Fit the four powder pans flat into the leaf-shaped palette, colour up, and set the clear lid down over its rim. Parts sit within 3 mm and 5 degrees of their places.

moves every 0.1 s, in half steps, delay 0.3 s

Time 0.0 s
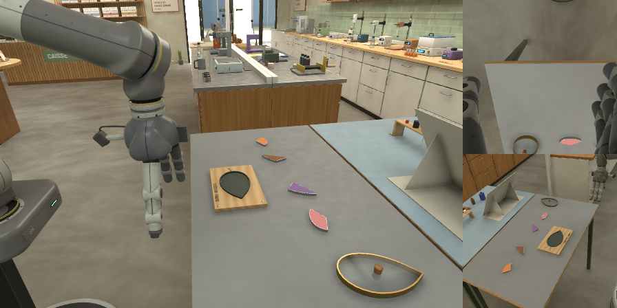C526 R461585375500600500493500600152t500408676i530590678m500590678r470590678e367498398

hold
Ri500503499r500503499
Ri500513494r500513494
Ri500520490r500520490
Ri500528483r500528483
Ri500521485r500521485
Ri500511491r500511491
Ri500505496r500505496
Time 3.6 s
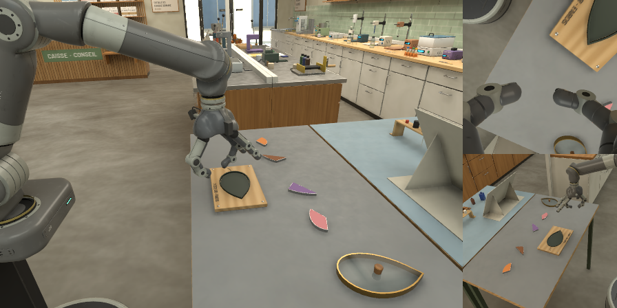C526 R492597425500600500576500565043t500464662i530623658m500530660r470623658e397503413

R500500502 B566501521
B567501522
B565501522
B562501521
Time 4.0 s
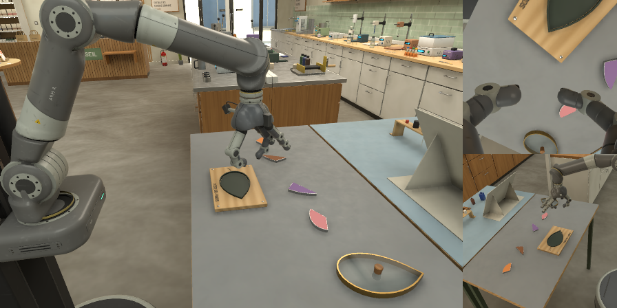C526 R518597438500600500572500570044t500465658i530624657m500533660r470624657e424503421

B557501519
R500500498 B551501516
B544501513
B535501510
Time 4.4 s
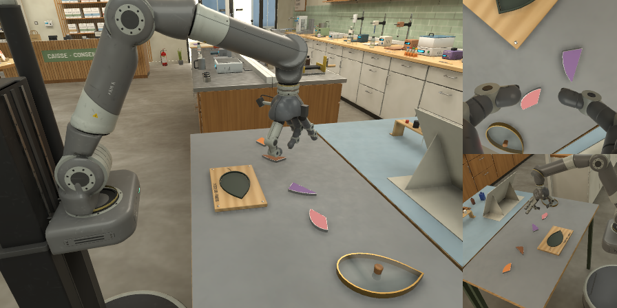C526 R543597454500600500567500574044t500465658i530624657m500533660r470624657e450503430

B525500507
B514500504
hold
hold
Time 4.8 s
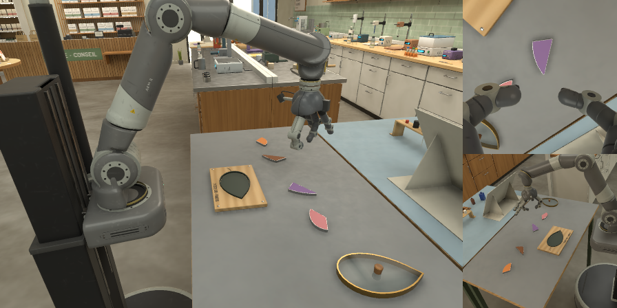C526 R557598463500600500564500576044t500465658i530625657m500533660r470624657e465503436

hold
hold
R498510500
R496520502502500498500
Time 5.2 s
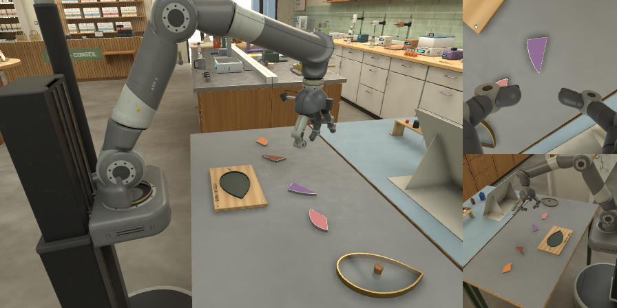C526 R558597463500600500564500577044t500465658i530625657m500533660r470624657e466503436

R494538502504500496500
R490556502506500496500
R486574504506500496500
R486586504506500494500
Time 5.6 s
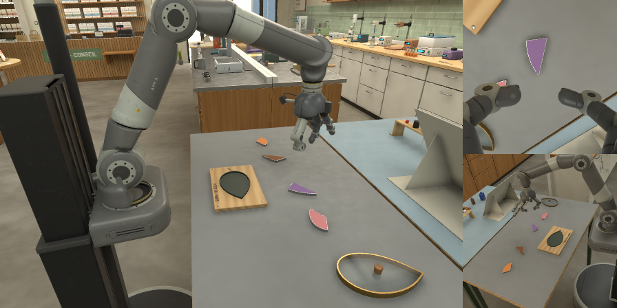C526 R557602464501600501564498577044t500465658i530625657m500533660r470625657e466503436

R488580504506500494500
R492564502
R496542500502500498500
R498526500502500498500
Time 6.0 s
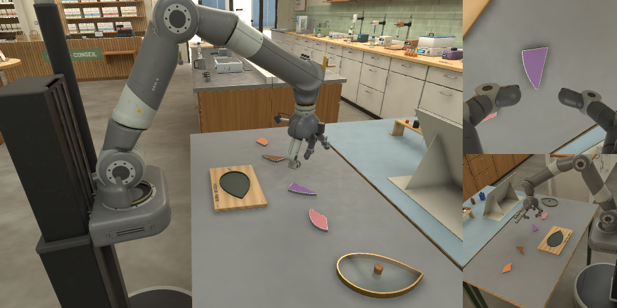C526 R554619465505600505564493576044t500465658i530625657m500533660r470625657e468504436

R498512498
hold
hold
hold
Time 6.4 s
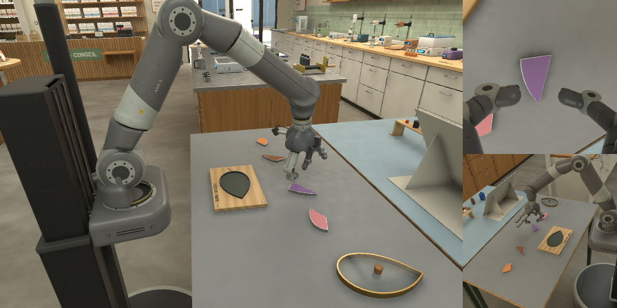C526 R554626465506600506564491576044t500465658i530625657m500533660r470624657e470505436

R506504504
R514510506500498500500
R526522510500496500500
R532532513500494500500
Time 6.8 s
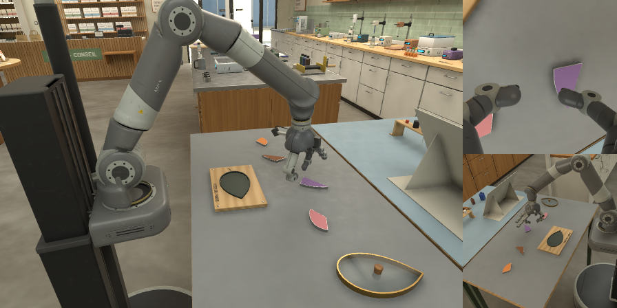C526 R554626465506600507564491576044t500465658i530625657m500533660r470625657e470505436

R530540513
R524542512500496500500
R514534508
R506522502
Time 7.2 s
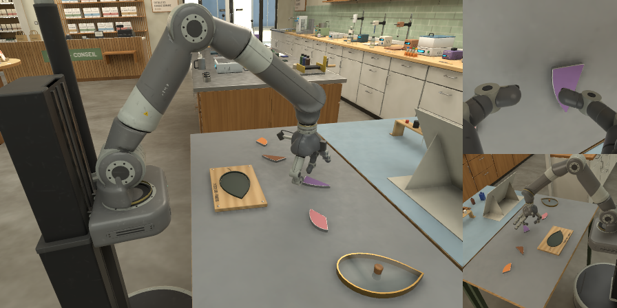C526 R560633468505600506561492578044t500465658i530625657m500533660r470624657e478510438

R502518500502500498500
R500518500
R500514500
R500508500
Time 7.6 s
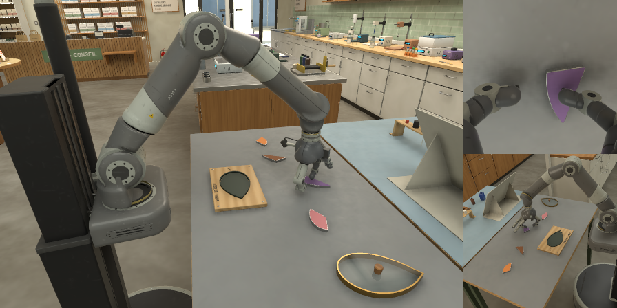C526 R562639469505600507560491579044t500465658i530625657m500533660r470625657e482514439

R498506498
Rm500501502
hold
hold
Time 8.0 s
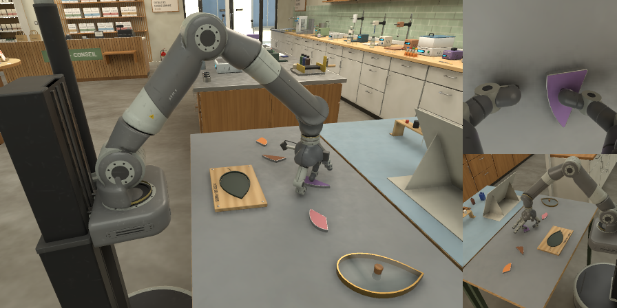C526 R562641469506600508560490579044t500465658i530625657m500533659r470624657e482514439

R498498498
R500488500m500501503
R500468502
R502448504m500499500
R508434510m500499499
R516432518
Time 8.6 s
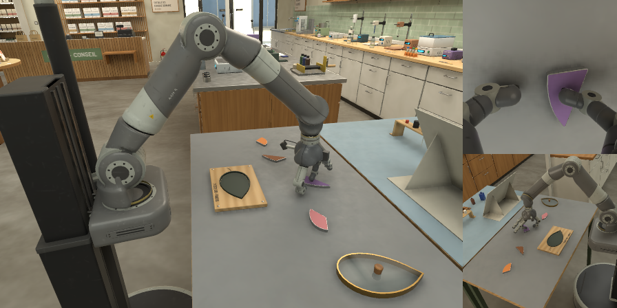C526 R562639469505600507560491579045t500465658i530625657m500534661r470624657e481513439

R520460528498500502500
R521494530
R514514520
R506514506
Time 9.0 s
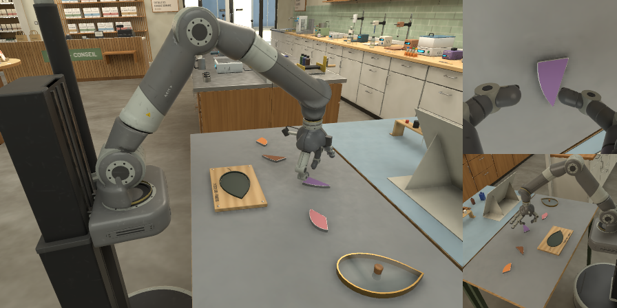C526 R565625472506600507560491579044t500465658i530625657m500533661r470625657e478511440

R500508500
R500504500
hold
hold
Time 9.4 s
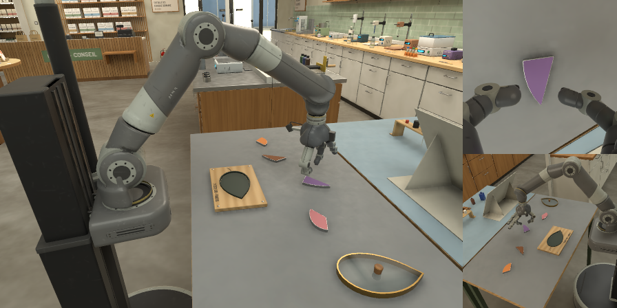C526 R567627475505600506561492579044t500465658i530625657m500533661r470625657e481513441

R502504500
R504512498500498500500
R506524496
R508534494
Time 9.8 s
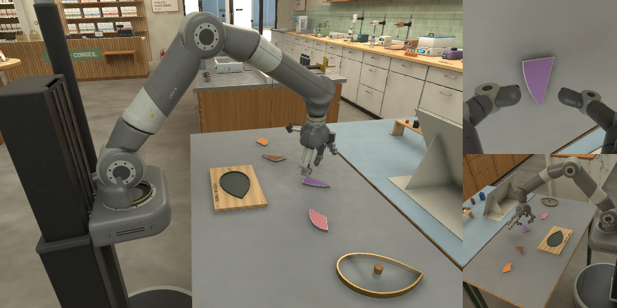C526 R567627475505600507560492579044t500465658i530625657m500533661r470625657e481514441

R508538496
R506536496
R504526498
R502516498
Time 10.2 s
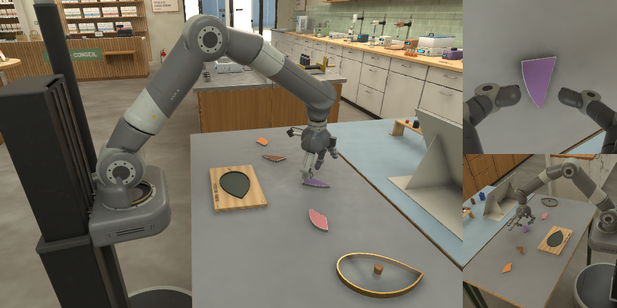C526 R569633474504600506560492580044t500465658i530625657m500533661r470625657e485516442

R500514500
R498518500500500498500
R500516500
R500508500
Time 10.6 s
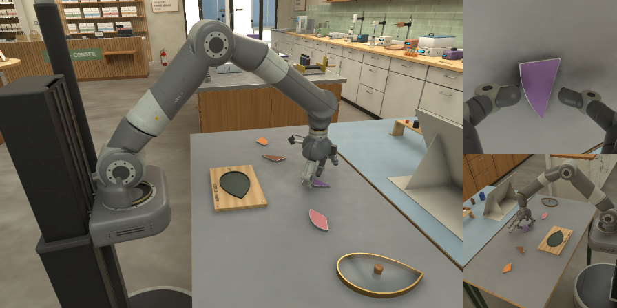C526 R570639474505600507560492580044t500465658i530625657m500533661r470625657e487518442

hold
R500500500
hold
hold
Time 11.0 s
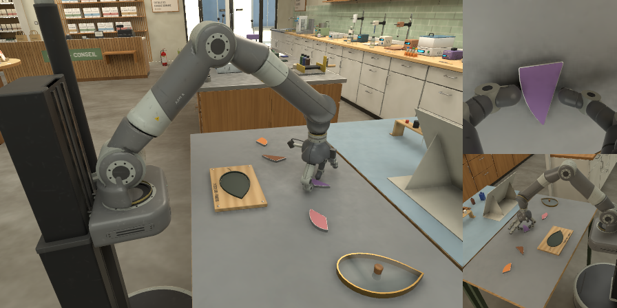C526 R570641474505600507560492580044t500465658i530625657m500533661r470625657e487519442

R500502498
R500506498
R500508500
R500510500
R500500500
Rt500499502
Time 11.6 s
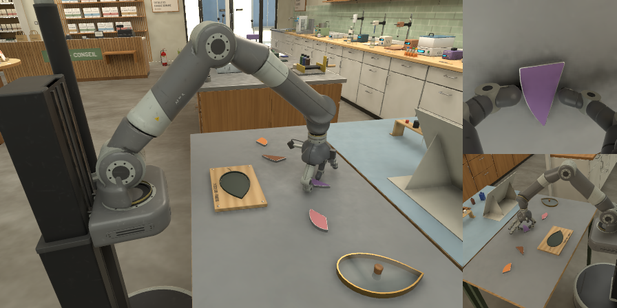C526 R570642474505600506560492580044t500465657i530625657m500533661r470625657e488519442

hold
hold
hold
hold
R500498502
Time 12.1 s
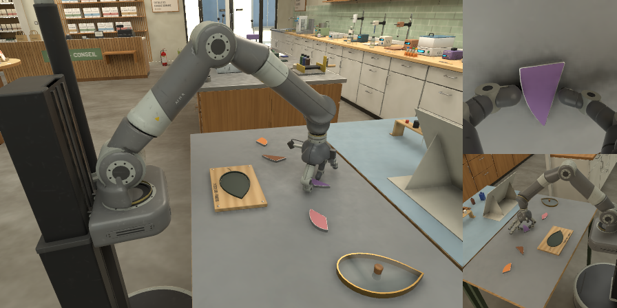C526 R570642474505600506560492580044t500465658i530625657m500533661r470625657e488519442

R502496502t500505501m500495500
Rt500506500
R500498500t500506500m500494500
Rt500505500m500495500
Rt500500499m500497498
Rt500501498i500496504m500495497r500496504
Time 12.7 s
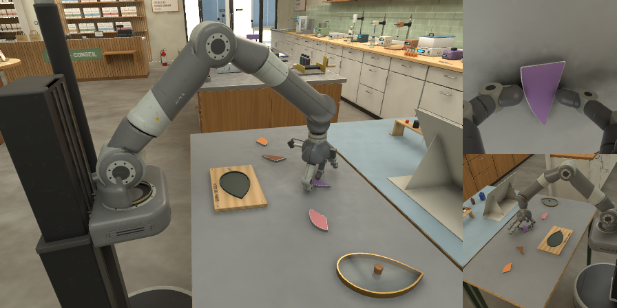C526 R570641474505600506560492580036t500469658i530625657m500529661r470625657e487519442

R500500500i500493506r500493506
R500494500t500504498i500493506m500495498r500493506
R500486500i500494505m500494498r500494505
R498478498i500493505m500493498r500493505
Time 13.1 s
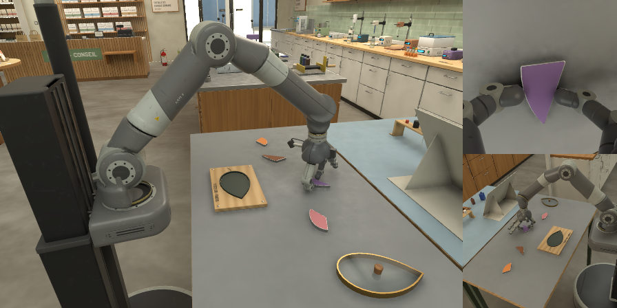C526 R570641474505600507560491580035t500469658i530622660m500527660r470622660e487519442

R492474498500502500500t500505498i500493505r500493505
R472462496500506500500t500506498i500494504m500491497r500494504
R448452495500512500500i500493505r500493505
R416452489500518500500t500507498i500492505m500490496r500492505
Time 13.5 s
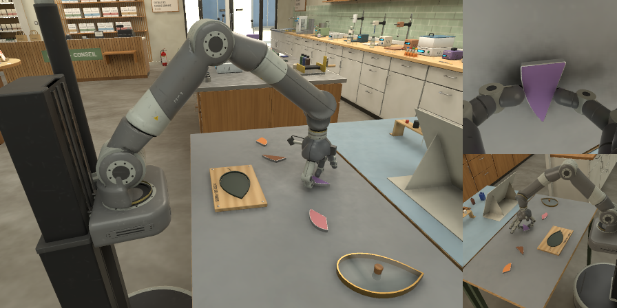C526 R569637474506600507560491579034t500469658i530613667m500527660r470613667e485517442

R392458484500524502500
R374468482500528502500
R366480482500530502500t500507497i500496502m500489496r500496502
R362490482500532502500i500496502r500496502
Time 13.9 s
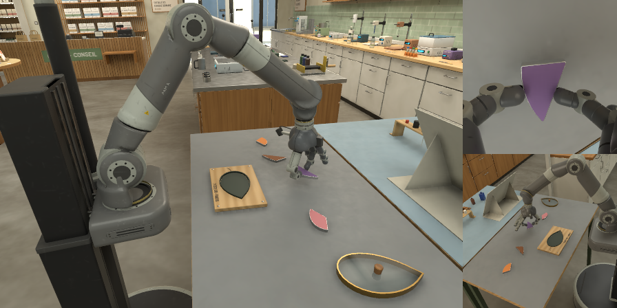C526 R552627472507600506570491571034t500470658i530605672m500527660r470605672e469505439

R362498482498532502500i500496502r500496502
R366506482498530502500i500496502r500496502
R376514484500528504500
R398522486500522504500i500497501r500497501
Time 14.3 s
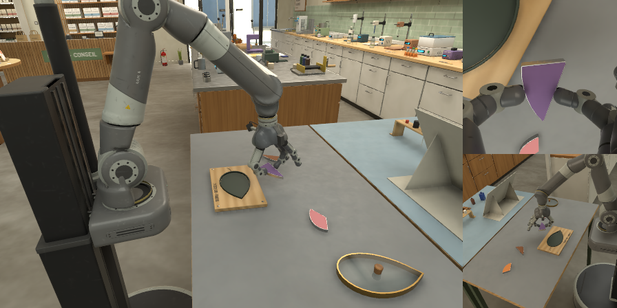C526 R522624468509600505585490552034t500470658i530601674m500527661r470601674e444495433

R424526489498516502500
R454526495498510502500i500497501r500497501
R480522498500506502500
R494518500
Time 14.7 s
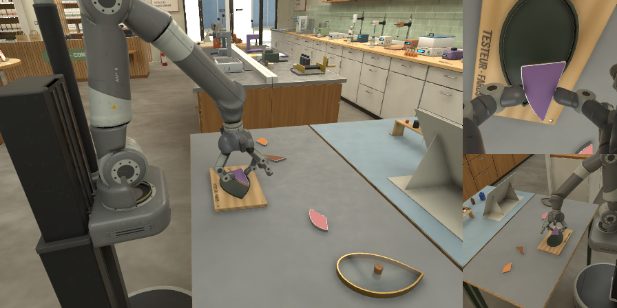C526 R499629464509600503593490536034t500470658i530597676m500527661r470597676e429493427

R498512500
R498506500
R500502500
hold
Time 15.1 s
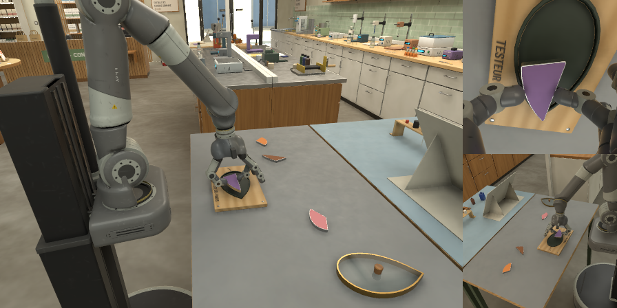C526 R496633464508600503594491534034t500470658i530595676m500527661r470595676e431493428

hold
R498502498492496498500
R498506498486492496500
R498508500490496498500
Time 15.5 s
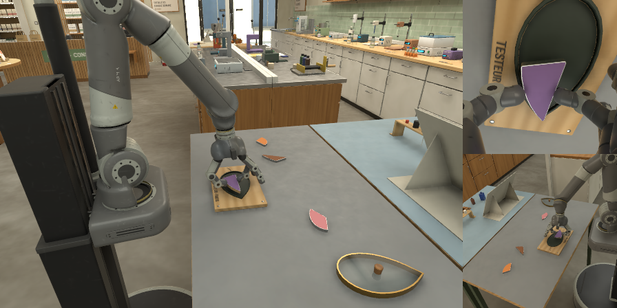C526 R496633464508600503594491534034t500470658i530595676m500527661r470595676e431493428

R500510498
R500512498500500498500
R498510500500500496500
R498506500
